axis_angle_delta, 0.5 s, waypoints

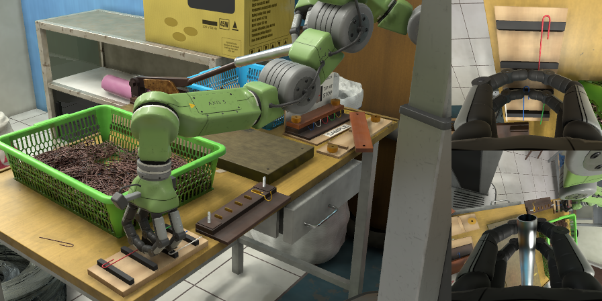R 226 145 280, -45 46 -77, -11 83 55, 0, tips 18 -6 146, 18 3 144, -18 4 144, -18 -4 145. L 23 649 22, -4 11 -99, 95 31 0, 0, tips 18 8 130, 18 -5 130, -18 -11 130, -18 11 130. Base. Camera -819 983 621, 79 -46 -41, -51 -86 -1

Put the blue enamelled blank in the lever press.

right position: 0.0 0.0 0.2; rotation: -0.75 -0.62 0.25 1.0; thumb: 0.0 3.1 -2.2; index: 0.0 -3.8 -3.0; middle: 0.0 -4.0 -3.3; ring: 0.0 4.1 -3.3
left position: 1.7 -1.0 7.0; rotation: 0.00 0.00 -1.00 12.3; thumb: 0.0 -0.1 0.0; index: 0.0 0.2 -0.1; middle: 0.0 0.4 -0.2; ring: 0.0 -0.4 -0.2
base: 0.0 0.0 0.0
